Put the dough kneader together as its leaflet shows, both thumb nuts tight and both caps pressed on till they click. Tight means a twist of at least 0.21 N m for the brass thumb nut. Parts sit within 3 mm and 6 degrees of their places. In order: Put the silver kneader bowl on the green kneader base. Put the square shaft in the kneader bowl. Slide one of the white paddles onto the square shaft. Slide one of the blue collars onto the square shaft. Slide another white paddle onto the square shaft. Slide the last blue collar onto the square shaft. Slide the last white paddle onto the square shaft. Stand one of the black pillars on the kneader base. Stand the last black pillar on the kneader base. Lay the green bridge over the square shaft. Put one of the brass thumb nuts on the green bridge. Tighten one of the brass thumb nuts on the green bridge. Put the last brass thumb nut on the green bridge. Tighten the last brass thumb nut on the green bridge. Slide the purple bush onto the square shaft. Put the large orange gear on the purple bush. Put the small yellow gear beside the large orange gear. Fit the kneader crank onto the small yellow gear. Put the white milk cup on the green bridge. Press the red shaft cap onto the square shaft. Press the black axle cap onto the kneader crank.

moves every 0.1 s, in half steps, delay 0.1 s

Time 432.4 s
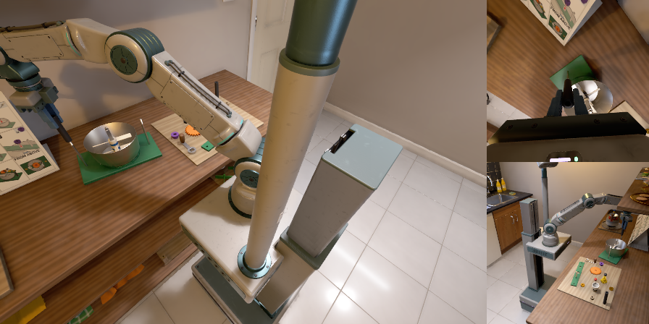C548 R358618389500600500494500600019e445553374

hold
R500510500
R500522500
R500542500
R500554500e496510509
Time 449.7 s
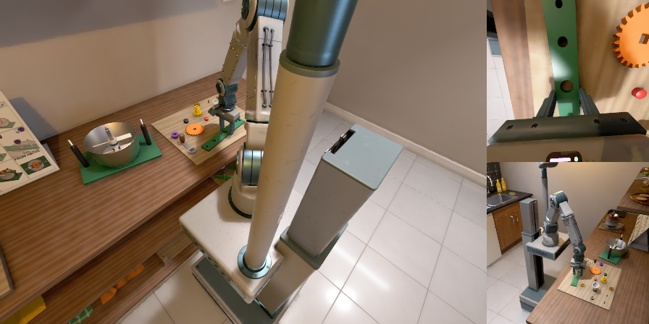C548 R490668450500600500418500558044e515535409

R495472497
R475452488500504500500
R452438475500506500500
R427438464500508500500
R412446457500508500500
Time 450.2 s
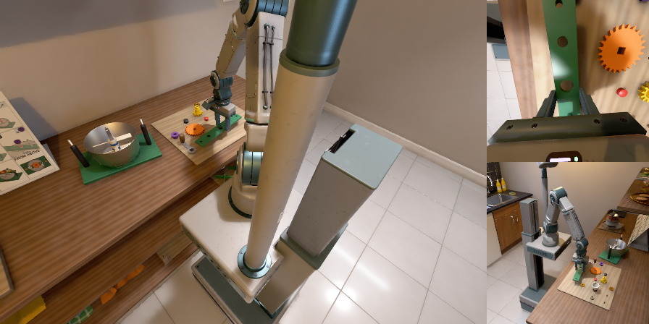C548 R481656446500600501421500561044e512529400

R403454453497508501500
R403454453497510501500
R404454451500510500500
R403454453500510500500
R403454453499510502500
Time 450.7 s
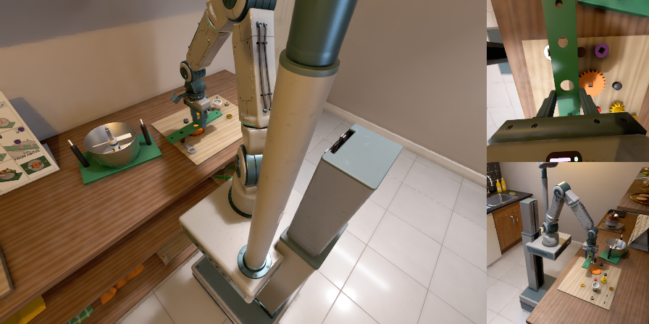C548 R456645433501600500426500567044e503525390

R403454453499510502500
R404454451500510500500
R404454451500510500500
R403456453499510502500
R401458452499510502500
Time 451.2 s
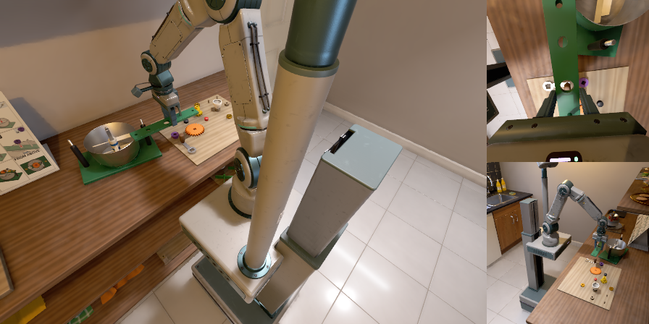C548 R432633421500600500433500574044e494524385

R400464449499510502500
R398472448500510500500
R398480448500510500500
R397488450499510502500
R403492453499508502500
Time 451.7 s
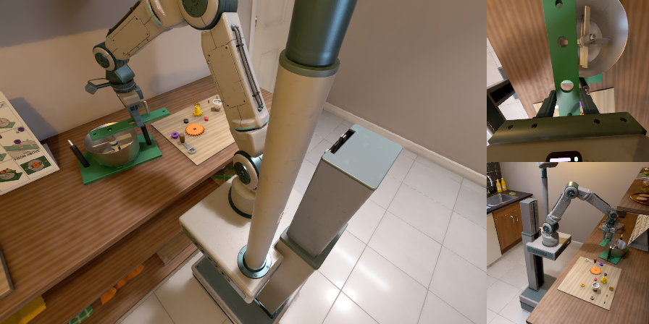C548 R406627407501600500440500580044e481529384

R414492458499508502500
R436494468499506502500
R461494480499504502500
R484496492
hold
